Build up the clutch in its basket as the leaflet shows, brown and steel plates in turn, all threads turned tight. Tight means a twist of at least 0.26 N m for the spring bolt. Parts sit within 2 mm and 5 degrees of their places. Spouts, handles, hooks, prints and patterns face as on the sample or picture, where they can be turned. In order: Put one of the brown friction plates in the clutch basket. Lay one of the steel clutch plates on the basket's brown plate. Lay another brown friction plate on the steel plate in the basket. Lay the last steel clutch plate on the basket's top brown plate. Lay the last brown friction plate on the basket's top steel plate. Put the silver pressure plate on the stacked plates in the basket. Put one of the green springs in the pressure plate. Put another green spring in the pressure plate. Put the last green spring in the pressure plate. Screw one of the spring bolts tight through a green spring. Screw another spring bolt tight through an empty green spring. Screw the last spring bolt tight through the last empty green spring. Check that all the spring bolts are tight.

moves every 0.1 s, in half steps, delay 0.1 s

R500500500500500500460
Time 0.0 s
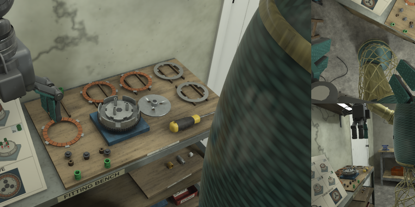C541 R453601345500600500577500564112e518505440

R504506520501508498460
R510514547504518497460
R515522577505528494460
R520528595508536493460
R521532602508540493472
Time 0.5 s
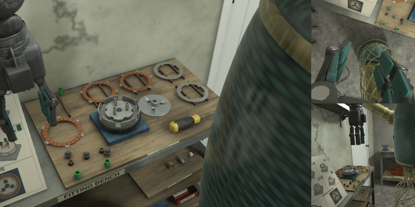C541 R456606361504600503588495547036e524504446

R520532604510540494500
R520532604510540494500e538488526
R521532605512540495500
R521532605514542494500
R521530605514540494500
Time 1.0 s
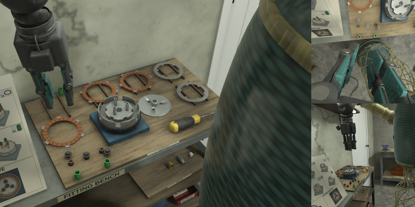C541 R462615390513599510599487509028e535502455

R520530604513540496500
R500500500500500500500
hold
R501502503
hold
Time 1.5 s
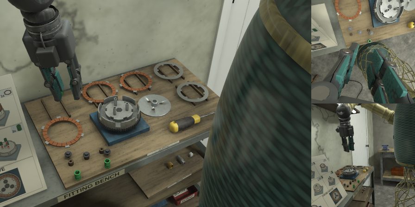C541 R463616393514598511599486504028e536502455

hold
E500499
E500484
E500455
E500422
E500398
E500393
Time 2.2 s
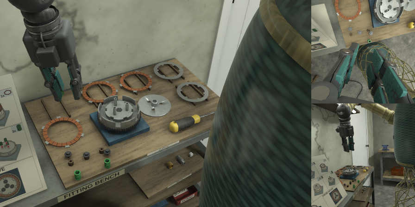C541 R463616393514598511599486504028e536502455

E500409
E500441
hold
hold
hold
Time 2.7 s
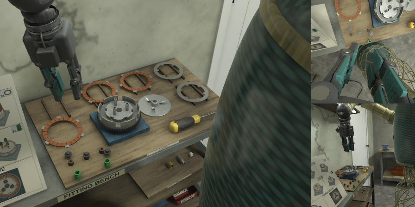C541 R463616393514598511599486504028e536502455

hold
hold
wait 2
B492500500
B478500501
B464500501
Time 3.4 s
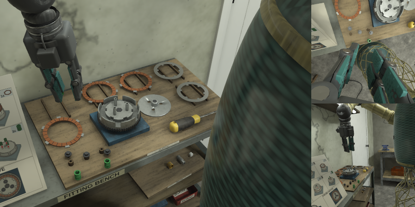C541 R464617391514598510599485504028e539502452

B453500501
B447500501
B447500501
B455500500
B466500500
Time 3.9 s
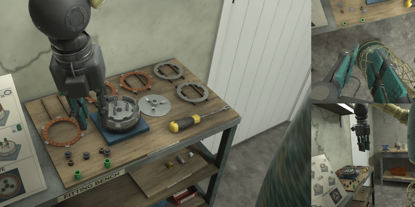C541 R482616369514598511599486505028e555502432

B482500500
hold
hold
hold
hold
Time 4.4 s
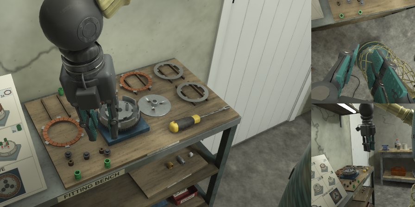C541 R484617366514598510599486505028e558502428

hold
hold
hold
hold
hold
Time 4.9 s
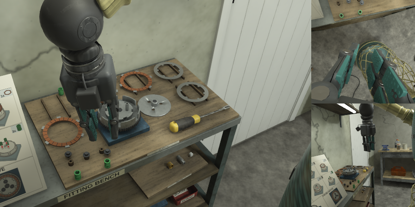C541 R485616366514598510599486505028e558502428

E500503
E503521
E506551
E509581
E511596
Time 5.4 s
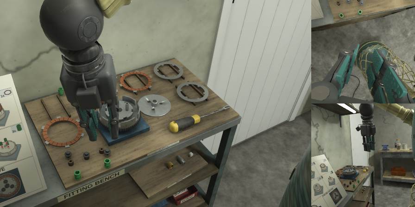C541 R485616366514598510599486505028e558502428

E510590
E507562
hold
hold
hold
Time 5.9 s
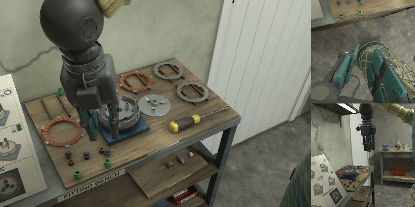C541 R485616366514598510599486505028e558502428

hold
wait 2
R504512525503508499500
R508526553504514498500
R514534575504520498500
R516540588505524499500
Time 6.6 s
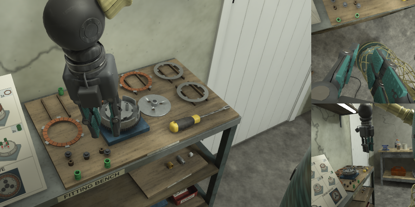C541 R486620373516598511599484497028e561504432

R518542593508526498500
R516542592508526498500
R515542590508524498500
R516542592508524498500
R516542592508526498500
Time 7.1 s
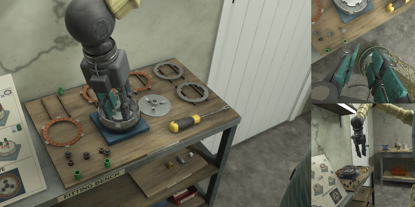C541 R490632398521597513595483473028e567509440

R516542592510526499500e513514517
R517542591510524499500e510514515
R515542590510524499500
R516542592510524499500
R516542592510524499500
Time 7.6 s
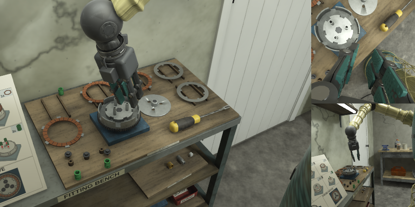C541 R495643424526595515585485449028e571515446

R516542592510524499500
R517542591513524498500
R517542591513524498500
R516542592512524500500
R515542594512524500500
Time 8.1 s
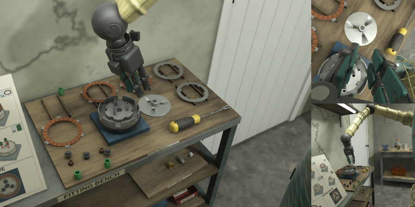C541 R500655450531593518570489430028e573523451

R517542591512524500500
R515542590512524500500
R514540587513522501500
R511534573512518500500
R509526556509514501500
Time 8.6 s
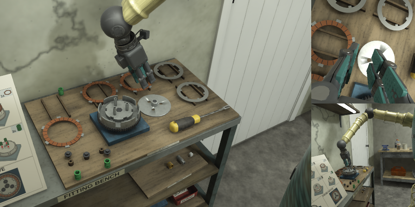C541 R504667475536591520553497415028e572534455

R504512530
hold
hold
hold
R500500500
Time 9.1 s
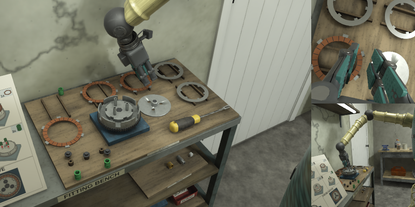C541 R505669480537591521549500413028e572536455

hold
R500506500500500500496
R500518500503500499500e487506495
R502526501
R500524500
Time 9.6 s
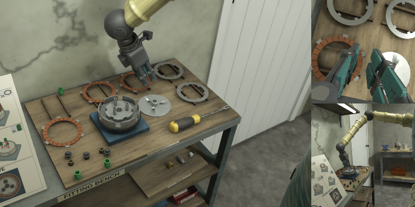C541 R505672481537590522549501413024e570537455

R500522500
R501522498
R499516497
hold
hold
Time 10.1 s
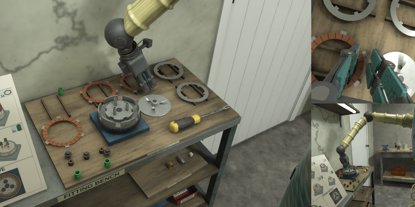C541 R505678480537590522549501413024e569541455

R500498500500500500484
hold
R500500500
hold
hold
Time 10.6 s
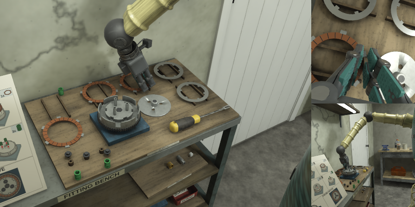C541 R505677481537590522549501413011e569540455

R500500500500500500496
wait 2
R500494500
R500482496
R496460479498500499500
R490442457497500498500
R487436435495498497500
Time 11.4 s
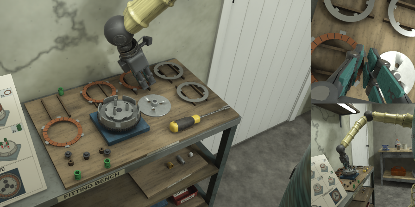C541 R505672478537591521549500413011e570535454

R484440419495498497500
R482448411494498494500
R480454407492498493500
R480460403491500495500e475470472
R479466400491500495500
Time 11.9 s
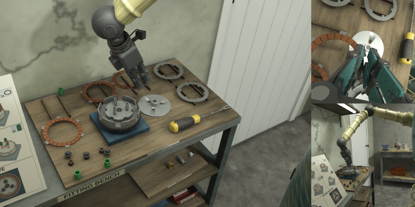C541 R500657455540590517551493414011e567524448

R479472400492498493500
R480482403492498493500
R484504424493498496500
R489520447
R496518475
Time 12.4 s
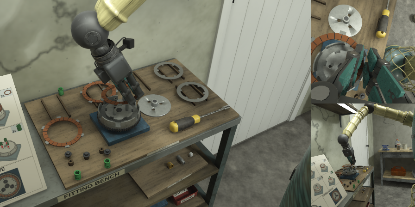C541 R495653431544589512552486416011e559523442

hold
hold
hold
R499512497500502500500
R499524497503502499500
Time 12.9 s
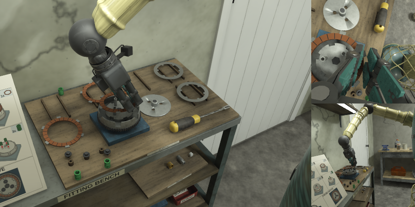C541 R495655429543589512552486416011e558524442

R501526498503502499500
R500520500
R500518500
R500516500
R501510498
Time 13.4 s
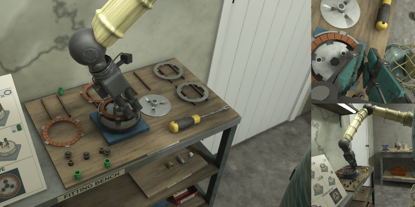C541 R495661429544589512551486415011e555528442

R501504498500500500510
R500500500500500500505
R500498500
hold
hold
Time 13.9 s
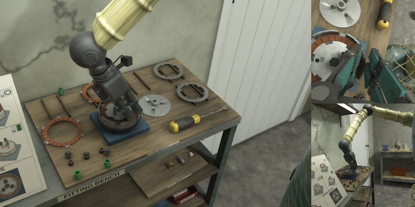C541 R495662429544589512551486415016e555528442

hold
R500482500
R505468503
R525472517502502501500
R550486533503502502500
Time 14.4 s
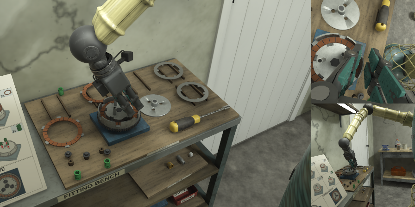C541 R497658430544589512550487415016e559524443

R569502549503504502500e553476524
R581512556503506502500
R584518558505506503500
R584520558505504503512
R584522558505504503500
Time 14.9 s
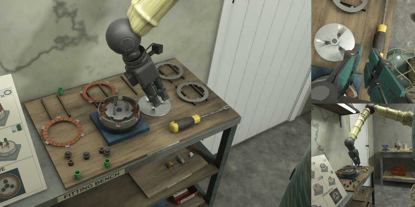C541 R518661445542590514547492412018e575520451

R582524559505506503500
R583524560505506503500
R583524557505504503500
R583524557505506503500e558500520
R581526556503506502500e554502518
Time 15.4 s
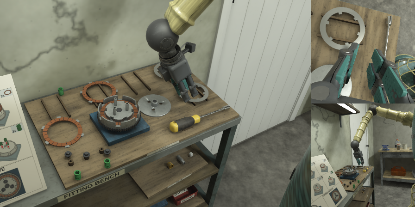C541 R541668462540590516542497409028e593520458

R568522546503504502500e547504515
R549516535503502502500
R526508519
R509502505
hold
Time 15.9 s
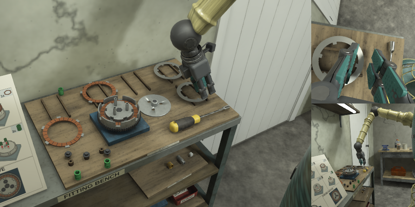C541 R553671470539591516540499409028e601521460

hold
hold
R500514500503502499500
R500530500
R498530499
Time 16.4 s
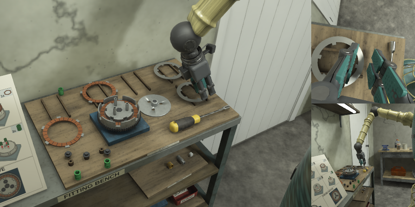C541 R553675470539590517540500408028e599523461

R498520499
R501510498
hold
hold
R498500499500500500482
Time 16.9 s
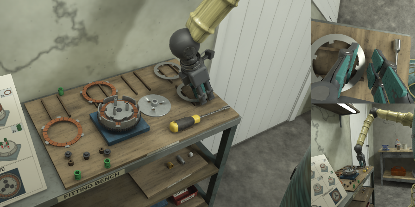C541 R553678470539590517540500408028e598525461

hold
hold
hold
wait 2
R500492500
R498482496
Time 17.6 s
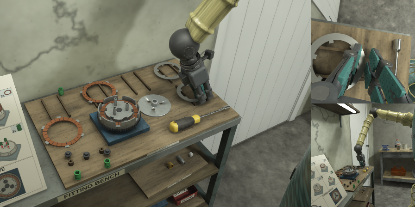C541 R553677470539590517540500408017e598525461

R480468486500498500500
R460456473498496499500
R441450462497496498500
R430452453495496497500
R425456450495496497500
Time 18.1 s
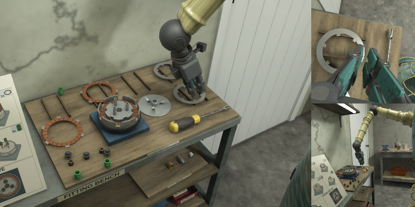C541 R541666462539590516543498410010e593519457

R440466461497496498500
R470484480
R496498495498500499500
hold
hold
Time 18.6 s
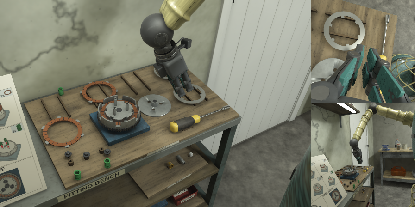C541 R534662457541590515544495410010e588518455

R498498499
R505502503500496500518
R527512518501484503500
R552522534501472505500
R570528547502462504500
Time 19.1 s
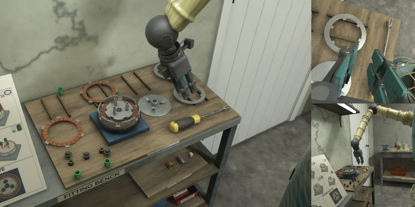C541 R539664461537591520554497416028e593518456

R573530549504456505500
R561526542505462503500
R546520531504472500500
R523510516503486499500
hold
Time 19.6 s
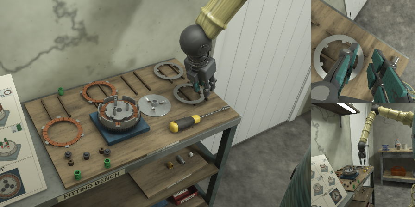C541 R553671470527591532576500435028e603517459

hold
hold
hold
R501518503500496500496
R501534505502494501500
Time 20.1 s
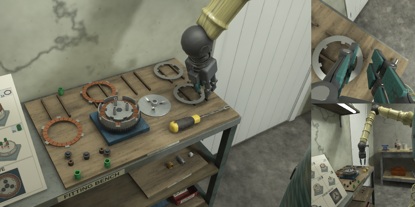C541 R554672471527591533577500436024e603518459

R502534504
R502522501
R501510498
hold
R498500499
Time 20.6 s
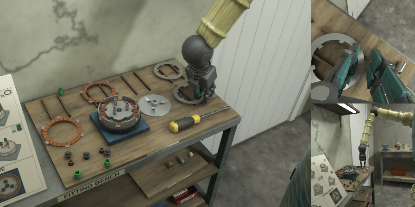C541 R554677471526590534578501437024e600522461

R498500499500500500484
R500500500
hold
hold
R498498499500500500495
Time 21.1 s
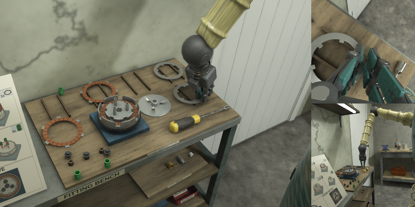C541 R554678471526590534578501437011e600522461

hold
hold
hold
R500492500
R497484498
R480466486498498499500
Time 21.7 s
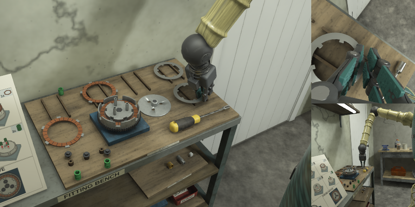C541 R554676471526590534578501437011e601521460

R462450474499496497500
R443444463499494497500
R434446455498494496500
R428448454498494496500
R428452454498494496500
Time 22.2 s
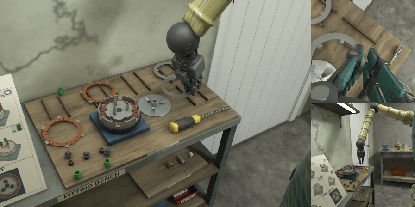C541 R538662461527590533581498441011e593512454

R427456451498492496500
R422456451498492496500
R422460451498494496500
R421466450498494496500
R419472449498492496500
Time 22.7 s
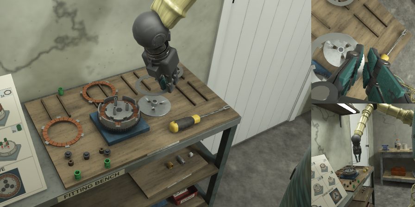C541 R517651448528590533584493447011e578508446

R419480449498492496500
R420498447498492496500
R427520451498492496500
R449538468
R474544485498498499500
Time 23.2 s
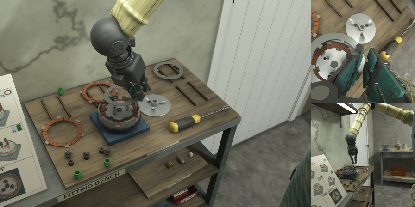C541 R498653435530589533587489452011e561514439

R493528496
hold
hold
hold
R500508500
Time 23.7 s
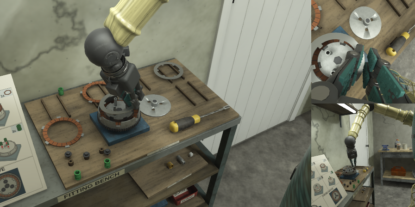C541 R497656434530590533587488453011e559517439

R503518499499500502500
R503520499
R500518500
R500518500
R500516500
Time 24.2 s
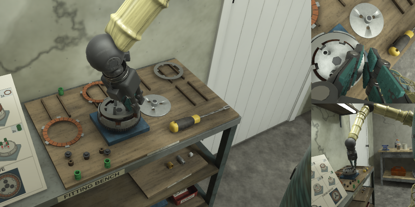C541 R497662434529590532588488453011e558520440

R501508498
R504502498
hold
R501500498500500500510
R501500498500500500506
